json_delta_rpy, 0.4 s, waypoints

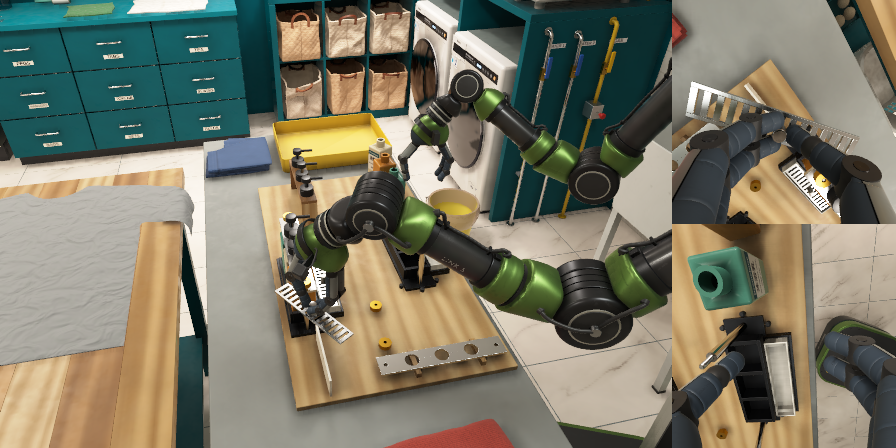R 596 -299 160, 5 2 -100, -91 -41 -5, 68, tips 0 -43 145, 12 42 146, -12 42 147. L 736 238 207, 16 8 -98, 95 -28 13, 1, tips 0 9 145, 12 -9 147, -12 -9 147. Base. Camera 543 856 835, 19 -79 -59, -97 -22 -1

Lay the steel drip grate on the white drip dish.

{"right": {"position": {"x": -0.1, "y": -0.4, "z": 0.0}, "thumb": {"thumb_x": 0.0, "thumb_y": 0.2, "thumb_z": -0.2}, "index": {"index_x": 0.0, "index_y": 0.4, "index_z": 0.0}, "middle": {"middle_x": 0.0, "middle_y": 0.8, "middle_z": -0.2}}, "left": {"position": {"x": -60.3, "y": -150.7, "z": 37.8}, "rotation": {"roll": -0.7, "pitch": 1.9, "yaw": -11.9}, "grip": 0.00, "thumb": {"thumb_x": 0.0, "thumb_y": -5.6, "thumb_z": -2.1}, "index": {"index_x": 0.0, "index_y": 4.5, "index_z": -1.7}, "middle": {"middle_x": 0.0, "middle_y": 4.6, "middle_z": -1.8}}, "base": {"forward": 0.0, "left": 0.1, "turn_left": 0.0}}
